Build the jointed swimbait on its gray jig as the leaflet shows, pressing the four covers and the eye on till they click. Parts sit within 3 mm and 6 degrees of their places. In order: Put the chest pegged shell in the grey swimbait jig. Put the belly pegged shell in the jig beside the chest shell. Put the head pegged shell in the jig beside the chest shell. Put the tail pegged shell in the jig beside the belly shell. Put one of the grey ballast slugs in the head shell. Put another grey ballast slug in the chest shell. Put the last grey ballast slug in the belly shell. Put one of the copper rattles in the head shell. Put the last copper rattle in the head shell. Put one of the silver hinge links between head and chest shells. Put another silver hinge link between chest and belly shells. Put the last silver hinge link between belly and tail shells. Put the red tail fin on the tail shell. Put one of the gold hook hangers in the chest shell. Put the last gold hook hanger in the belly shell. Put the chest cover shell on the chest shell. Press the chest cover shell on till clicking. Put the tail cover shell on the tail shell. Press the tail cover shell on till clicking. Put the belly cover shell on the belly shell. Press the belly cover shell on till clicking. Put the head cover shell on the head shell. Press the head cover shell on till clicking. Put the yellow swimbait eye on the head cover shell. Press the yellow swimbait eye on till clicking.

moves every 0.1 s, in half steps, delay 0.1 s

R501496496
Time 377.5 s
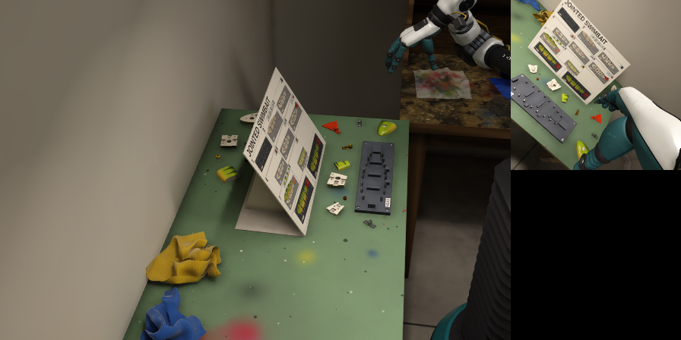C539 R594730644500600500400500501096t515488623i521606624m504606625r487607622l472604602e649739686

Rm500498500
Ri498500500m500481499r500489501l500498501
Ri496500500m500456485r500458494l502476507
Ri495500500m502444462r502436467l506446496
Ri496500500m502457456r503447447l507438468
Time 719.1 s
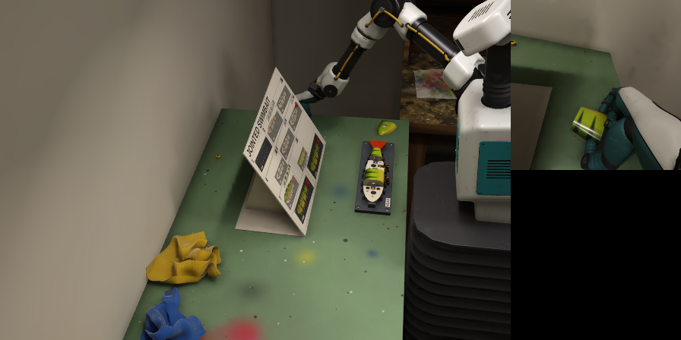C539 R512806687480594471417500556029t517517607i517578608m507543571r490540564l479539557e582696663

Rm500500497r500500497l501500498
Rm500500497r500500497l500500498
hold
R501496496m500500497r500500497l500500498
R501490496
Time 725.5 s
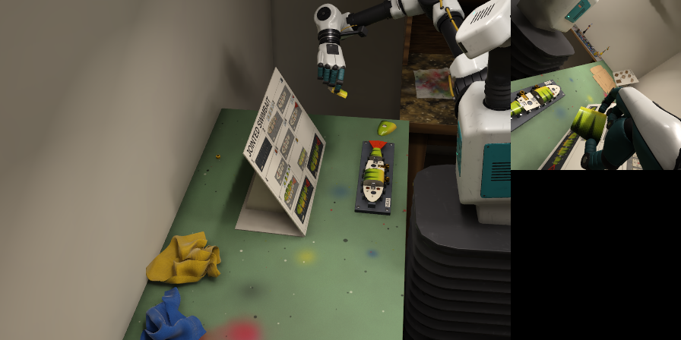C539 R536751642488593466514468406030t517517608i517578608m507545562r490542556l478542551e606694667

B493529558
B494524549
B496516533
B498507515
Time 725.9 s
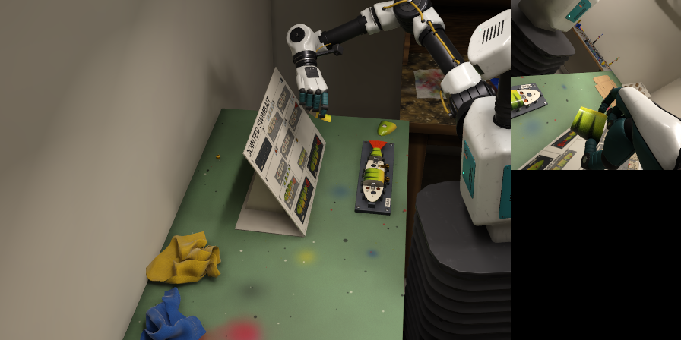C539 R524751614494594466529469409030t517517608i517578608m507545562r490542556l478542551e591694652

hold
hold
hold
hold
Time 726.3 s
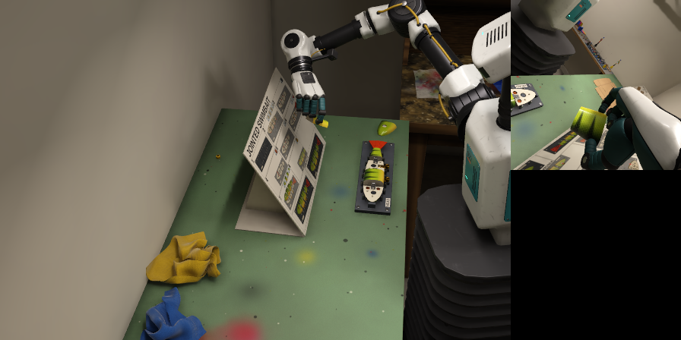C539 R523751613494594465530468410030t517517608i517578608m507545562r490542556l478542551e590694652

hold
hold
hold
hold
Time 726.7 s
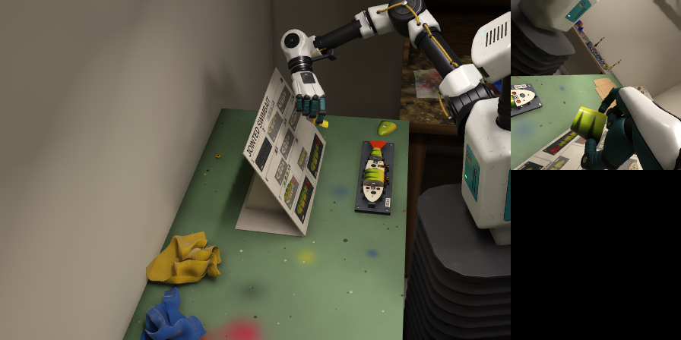C539 R523751612494594465530469410030t517517608i517578608m507545562r490542556l478542551e590694652

R518510498507490498500
R535524498514478497500
R551538496520466497500t499512496r500501500
R561546497524460495500
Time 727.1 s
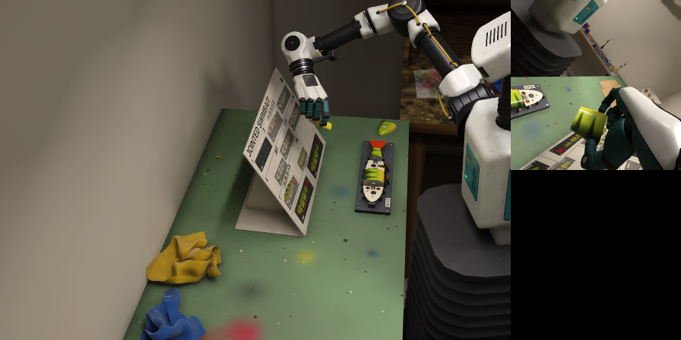C539 R528755613499596471539474412030t517517608i517578608m507545562r490542556l478542551e590693651

R566552500527456495500
R567556503527454495500
R564560503527454495500
R564562503527454495500
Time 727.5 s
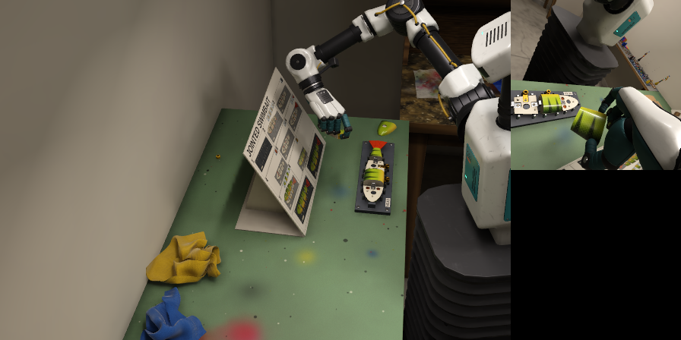C539 R541767614508599491565488425030t517517608i516578608m507545562r490543556l478542551e587692649

R567556503525456494500
R569550503527454492500
R571544507527454492500
R568538510525454494500
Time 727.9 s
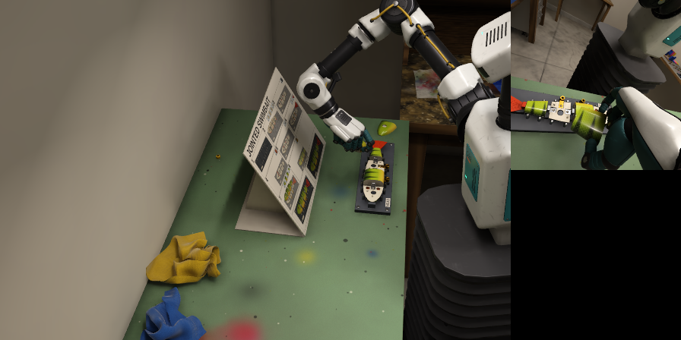C539 R555779616512598513586497449030t517517608i516578608m507545562r490543556l478542551e582689646

R563540513524456495500
R553544511521462495500
R537546508514472497500
R521540504507484498500
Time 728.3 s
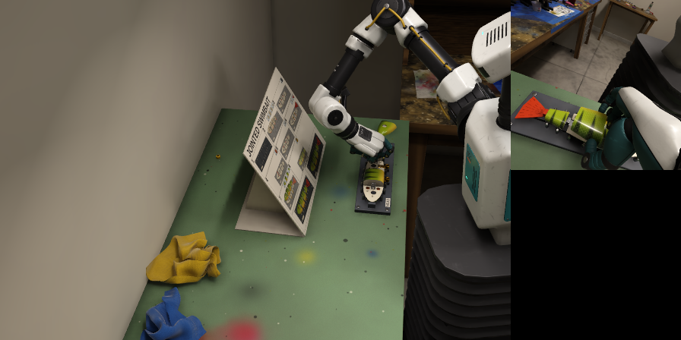C539 R567789619508594532597499477030t517517608i516578608m507545562r490543556l478542551e574689641

R511524500
hold
hold
R501496499
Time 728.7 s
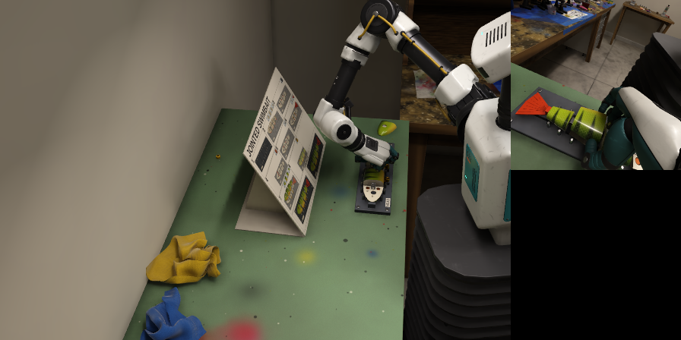C539 R569794620507594534598499481030t517517608i516578608m507545562r490543556l478542551e571690639

hold
hold
hold
R500498500
hold
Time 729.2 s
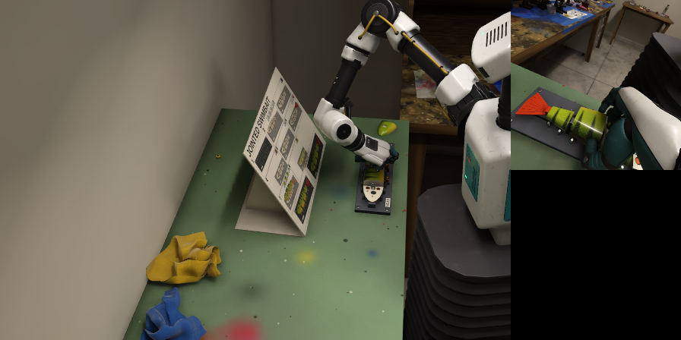C539 R569794620507594534598499481030t517517608i516578608m507545562r490543556l478542551e572690640

hold
hold
R503500497
R503504497500500497500
R503506497
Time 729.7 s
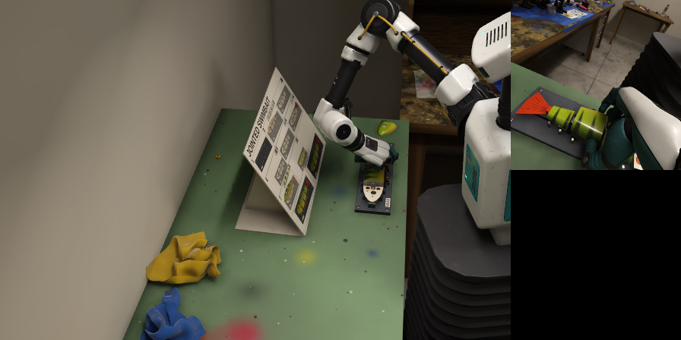C539 R569795620508594534598499481030t517517608i516578608m507545562r490543556l478542551e571690639

R501508496500500497500
R503508497499500499500
R501508499
R501506499
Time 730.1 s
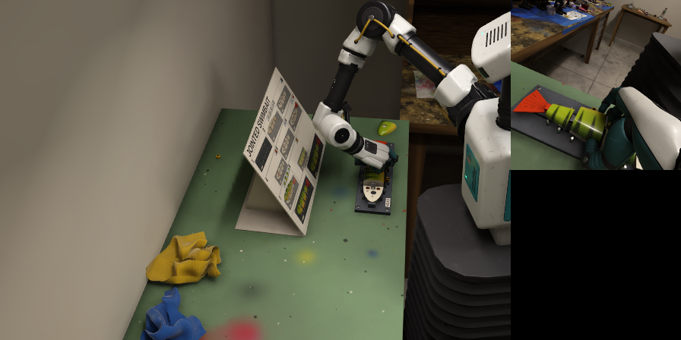C539 R569797620509594533598497481030t517517608i516578608m507545562r490543556l478542551e569691638

R501504499
R501502499
R501502499
R503504497
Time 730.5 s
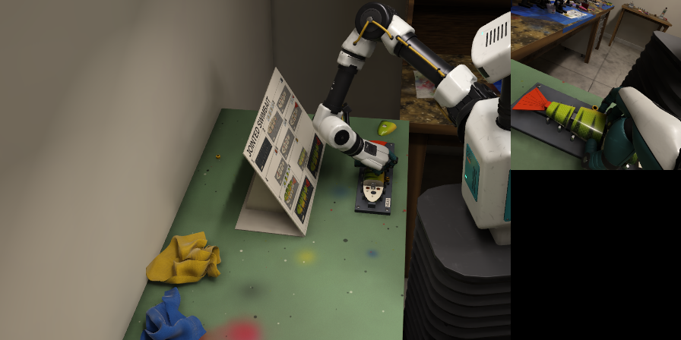C539 R569798620509594534598497481030t517517608i516578608m507545562r490543556l478542551e567692637

R503504497
R501496499
hold
hold
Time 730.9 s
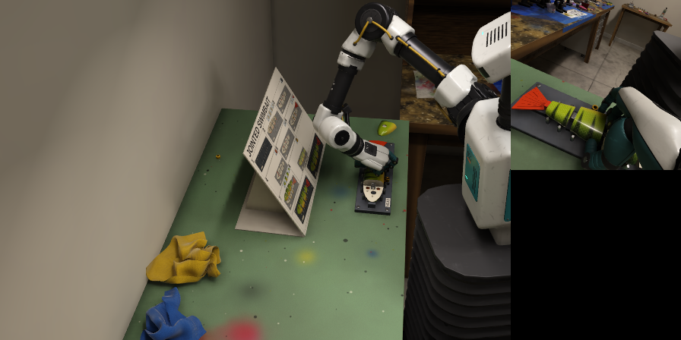C539 R569798620509594533598497481030t517517608i516578608m507545562r490543556l478542551e568692637

hold
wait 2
Rt500510497i501489498
Rt500504499i500496499
Rt500499500i500501501
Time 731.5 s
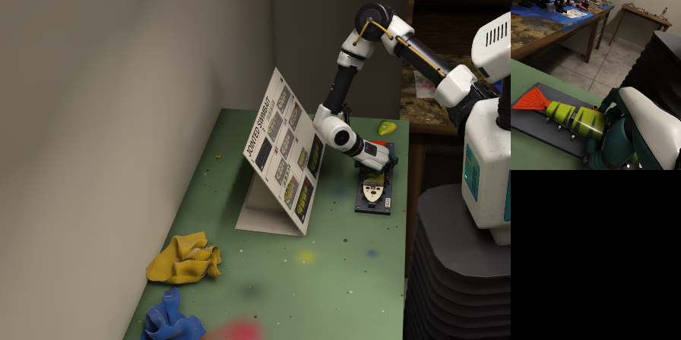C539 R569798620509594533598497481030t516517608i516578608m507545562r490543556l478542551e568692637

Rt500497502i500503505
Rt499495505i500505508
hold
Ri500501501
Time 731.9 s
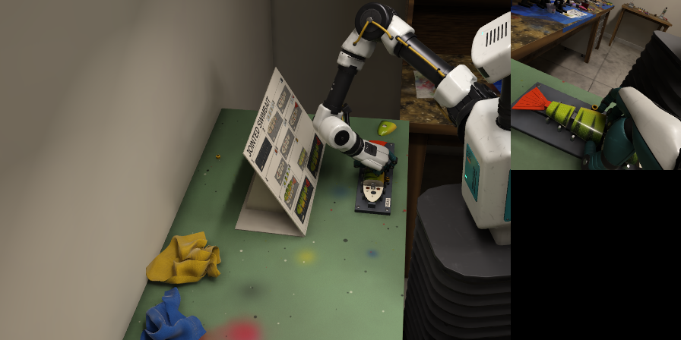C539 R569798620509594533598497481037t516513612i516583615m507545562r490543556l478542551e568692637

hold
hold
R501494499
R501490499t500499500
R503480497t500498501m500499502r500499501l500499501
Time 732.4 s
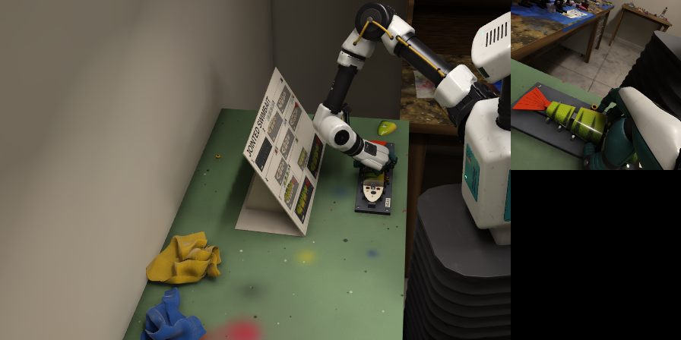C539 R569798620509594533598497481037t516512613i516583614m507545562r490543556l478542551e568691638

R503472497i499500500m500499506r500500503
R503468497t500499501m500500507r500499504l500498505
R501468499m500500506r500499503l500499504
R501476499t500501500m500500506r500497504
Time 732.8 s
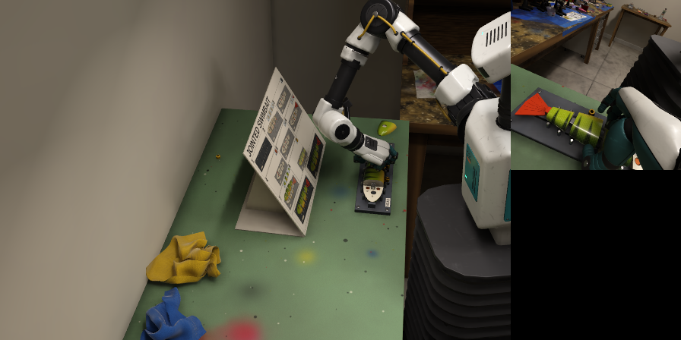C539 R569792620509594533598497481039t516510614i515583614m507545569r490542560l478540555e572689640

Rr500498504l501499503
Rm500499504l501499503
Rr500500502
Rt500503496i501496494r500500503l500500502
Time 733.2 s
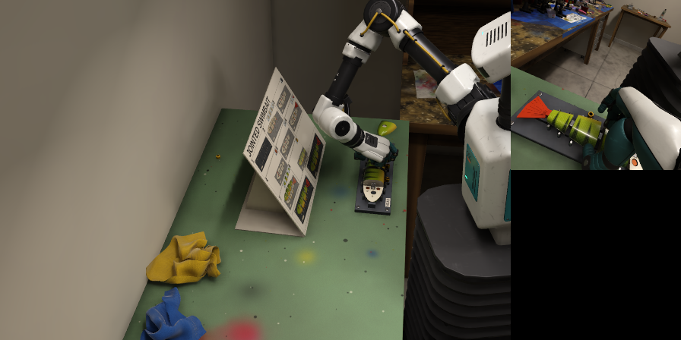C539 R569791620509594533598497481037t516511613i515583614m507543574r490540564l479539558e573689640

R503500500t501512493i501488494
R504502504i501489495
R504504507t501509496i501490498
R506504508t501509498i501489499
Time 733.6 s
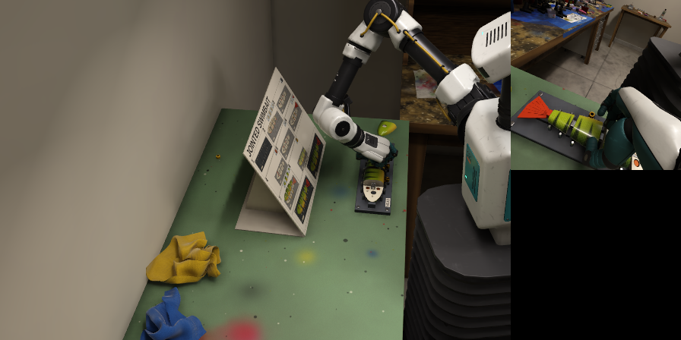C539 R569792621509594533598497481020t516522607i517571608m507543574r490540566l478539559e574690641

R507504507t501507500i501495500
R504506504t501506500i501495500
R504506501t500504500i500499500
R504506501t500500498i501493497m500500499r500501499
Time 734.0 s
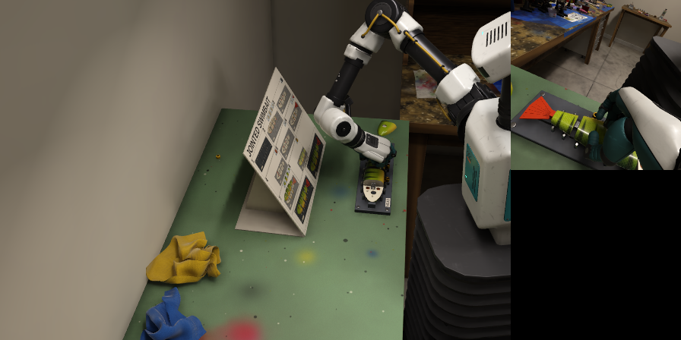C539 R570794622509594533598497481009t517530607i518564608m507543574r490540566l478539559e574692642

Rt500501500i500498500m499500500r500501500
Rt500502500
R501496499t501507498i501494498m500500499r500500499l501500499
Rt500501500i500501500m500501500r500499500l501500500
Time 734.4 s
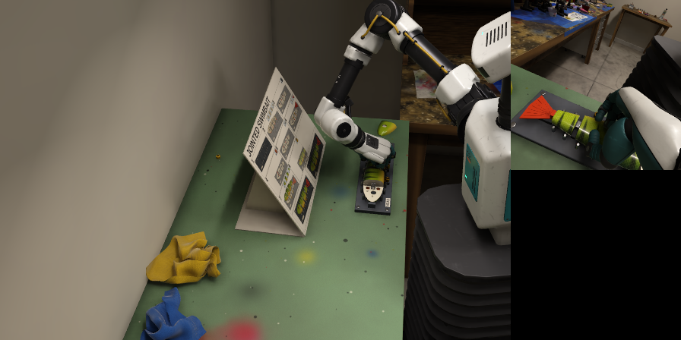C539 R570794623509594533598497481005t517533606i518561607m506543574r490541566l479539559e574692643

hold
R501498499i499504502m500500501r500500501l500500501
R501504499t500499501
R501508499
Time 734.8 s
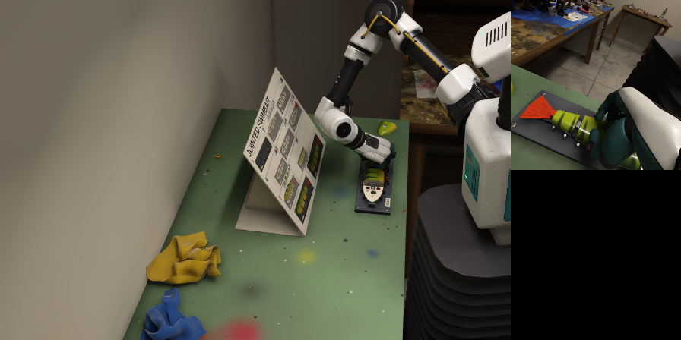C539 R570795623509594533598497481006t517532606i518562608m506543574r490540566l479539560e574692643

R501510499
R501510499
R501512499
R501516499t499499502
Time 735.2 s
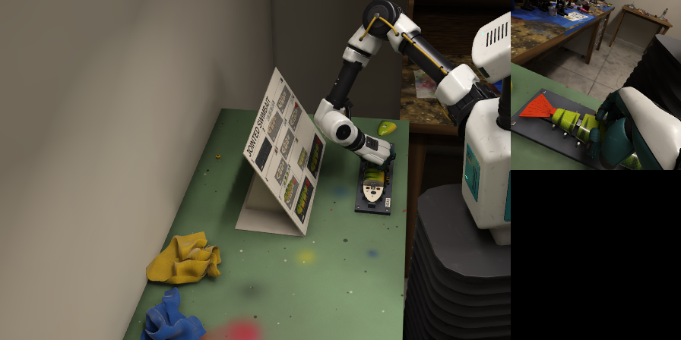C539 R570796623509594534598497481005t518533605i518562607m506543574r490540566l479539560e573693642

R501518499i500499501
R503522500t499499502i500500501
R500498500500500500500t499503501i500497500m500500498r500500498l500500499
R501496499t499507499i500493498m500500497r500500497l500500497
